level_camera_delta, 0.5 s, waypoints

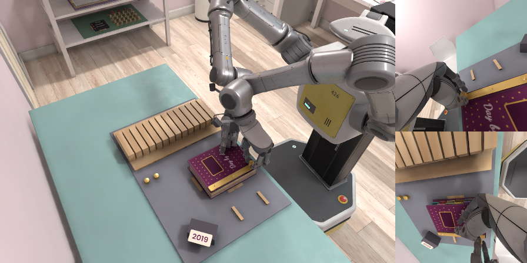R 90 770 617, -22 18 -96, 4 98 18, 0, tips 17 39 134, 17 63 135, 6 46 80, -11 43 71. L 179 776 563, 0 100 0, -72 0 69, 8, tips 16 -34 135, 26 -59 135, 6 -58 135, -11 -47 60. Base. Camera 853, 0 75 67, 100 -1 0

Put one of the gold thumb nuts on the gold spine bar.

R499502500499500500501t500500500i500500500m500504503r500500500 L499508500500500500492t497486497i498507497m500506497r500500500 B500500500
